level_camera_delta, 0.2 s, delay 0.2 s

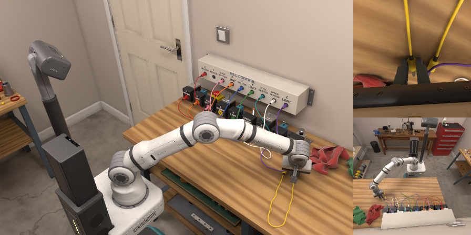R 414 1094 1023, 12 93 36, -95 0 32, 14. Base. Camera 1110, -5 59 81, 100 9 0

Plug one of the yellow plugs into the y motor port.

R486469485500502500486 B500500500
